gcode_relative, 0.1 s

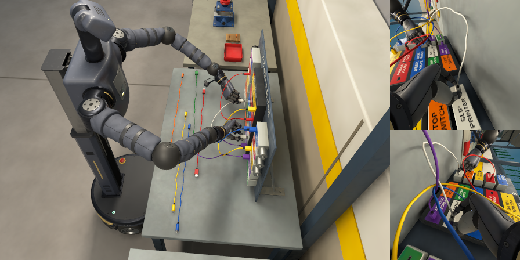R 658 -110 142, 82 -8 -57, 9 100 -1, 6, tips 15 32 124, 15 60 125, 7 45 63, -10 43 56, -22 41 51. L 688 192 77, 81 -9 -57, 10 100 -1, 6, tips 16 -32 124, 16 -60 125, 7 -45 63, -10 -42 56, -22 -41 51. Base. Camera 435 -960 1260, 0 62 -78, 100 -1 0

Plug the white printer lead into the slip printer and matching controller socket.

T1 G91 G1 X1.3 Y0.4 Z0.5 A0.0 B0.0 C0.0 S0.0
T2 G91 G1 X1.9 Y0.6 Z0.3 A0.0 B0.0 C0.0 S0.0
